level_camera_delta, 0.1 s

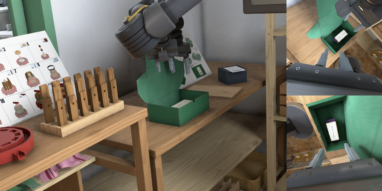R 120 401 1677, 10 99 14, -79 0 62, 65. L 49 345 1513, 6 84 54, 100 -5 -4, 36. Base. Camera 1331, -3 28 96, 100 10 0

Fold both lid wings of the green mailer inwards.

R500483500 L500483500 B500500500
